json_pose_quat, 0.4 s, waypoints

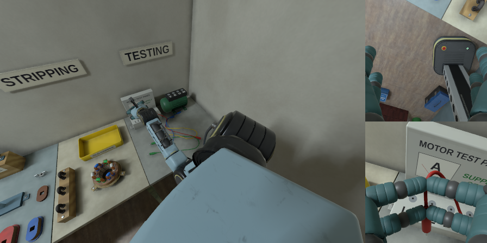R 622 -356 163, 86 -27 -44, -21 -96 19, 0, tips 19 -5 108, 19 7 108, -19 7 107, -19 -7 107. L 474 309 291, 0 0 -100, 0 -100 0, 112, tips 19 66 131, 19 -66 131, -19 -66 131, -19 66 131. Base. Head -57 49. Camera 96 -64 663, 36 -55 -76, -84 -55 0
{"right": {"position": [0.622, -0.356, 0.163], "rotation": [0.136, 0.847, -0.043, 0.512], "gripper": 0.000, "thumb": [0.019, -0.005, 0.108], "index": [0.019, 0.007, 0.108], "middle": [-0.019, 0.007, 0.107], "ring": [-0.019, -0.007, 0.107]}, "left": {"position": [0.474, 0.309, 0.291], "rotation": [0.001, 1.000, 0.000, -0.001], "gripper": 0.112, "thumb": [0.019, 0.066, 0.131], "index": [0.019, -0.066, 0.131], "middle": [-0.019, -0.066, 0.131], "ring": [-0.019, 0.066, 0.131]}, "base": [0.000, 0.000, 0.000], "head": [-0.992, 0.858]}

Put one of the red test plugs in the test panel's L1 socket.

{"right": {"position": [0.662, -0.347, 0.157], "rotation": [0.085, 0.750, -0.055, 0.654], "thumb": [0.019, 0.002, 0.102], "index": [0.019, -0.006, 0.098], "middle": [-0.019, -0.003, 0.098], "ring": [-0.019, 0.003, 0.098]}}
